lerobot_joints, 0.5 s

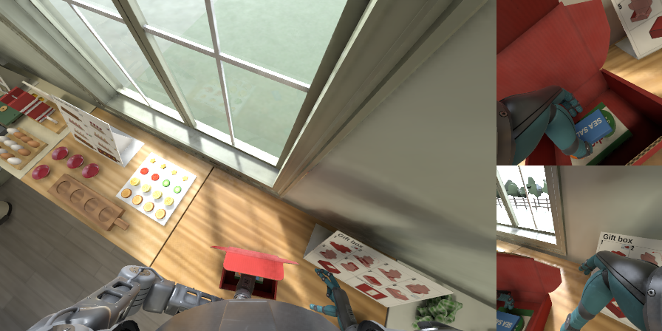R joints -33 78 -84 124 93 69 -9, 12 -253 221, 18 51 -84, 94 -34 0, 96, tips 15 -12 123, 24 106 124, 6 106 125, -10 41 66. L joints 5 22 -112 97 140 81 -77, 33 -10 70, -1 0 -100, -96 27 1, 61, tips 15 -9 124, 24 -84 125, 6 -84 125, -10 -40 66. Torso joints 676. Base. Head 0 69. Camera 216 0 964, 36 0 -93, 0 -100 0
{"right_j1.pos": -33.2, "right_j2.pos": 78.3, "right_j3.pos": -83.7, "right_j4.pos": 124.4, "right_j5.pos": 93.0, "right_j6.pos": 69.3, "right_j7.pos": -9.0, "right_grip.pos": 100, "right_thumb_x.pos": 14.7, "right_thumb_y.pos": -11.9, "right_thumb_z.pos": 122.9, "right_index_x.pos": 23.6, "right_index_y.pos": 106.0, "right_index_z.pos": 124.2, "right_middle_x.pos": 6.1, "right_middle_y.pos": 106.2, "right_middle_z.pos": 125.1, "right_ring_x.pos": -10.2, "right_ring_y.pos": 40.6, "right_ring_z.pos": 65.6, "left_j1.pos": 5.2, "left_j2.pos": 21.6, "left_j3.pos": -111.7, "left_j4.pos": 96.8, "left_j5.pos": 140.0, "left_j6.pos": 80.9, "left_j7.pos": -76.9, "left_grip.pos": 63, "left_thumb_x.pos": 14.5, "left_thumb_y.pos": -8.7, "left_thumb_z.pos": 124.3, "left_index_x.pos": 23.9, "left_index_y.pos": -84.5, "left_index_z.pos": 125.5, "left_middle_x.pos": 6.0, "left_middle_y.pos": -84.2, "left_middle_z.pos": 125.3, "left_ring_x.pos": -10.0, "left_ring_y.pos": -40.0, "left_ring_z.pos": 65.7, "t1.pos": 675.8, "forward.pos": 0.0, "left.pos": 0.0, "turn_left.pos": 0.0, "pan.pos": 0.0, "tilt.pos": 68.7}

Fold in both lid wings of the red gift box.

{"right_j1.pos": -33.2, "right_j2.pos": 78.3, "right_j3.pos": -83.7, "right_j4.pos": 124.5, "right_j5.pos": 93.0, "right_j6.pos": 69.4, "right_j7.pos": -9.1, "right_grip.pos": 100, "right_thumb_x.pos": 14.7, "right_thumb_y.pos": -12.0, "right_thumb_z.pos": 122.9, "right_index_x.pos": 23.7, "right_index_y.pos": 106.2, "right_index_z.pos": 124.2, "right_middle_x.pos": 5.9, "right_middle_y.pos": 106.4, "right_middle_z.pos": 124.6, "right_ring_x.pos": -10.2, "right_ring_y.pos": 40.8, "right_ring_z.pos": 64.8, "left_j1.pos": 13.8, "left_j2.pos": 35.6, "left_j3.pos": -119.8, "left_j4.pos": 117.5, "left_j5.pos": 138.6, "left_j6.pos": 78.0, "left_j7.pos": -90.0, "left_grip.pos": 64, "left_thumb_x.pos": 14.6, "left_thumb_y.pos": -8.8, "left_thumb_z.pos": 124.3, "left_index_x.pos": 23.9, "left_index_y.pos": -84.6, "left_index_z.pos": 125.6, "left_middle_x.pos": 5.9, "left_middle_y.pos": -84.4, "left_middle_z.pos": 125.3, "left_ring_x.pos": -10.0, "left_ring_y.pos": -39.9, "left_ring_z.pos": 65.9, "t1.pos": 675.3, "forward.pos": 0.1, "left.pos": 0.0, "turn_left.pos": 0.0, "pan.pos": 0.0, "tilt.pos": 68.6}
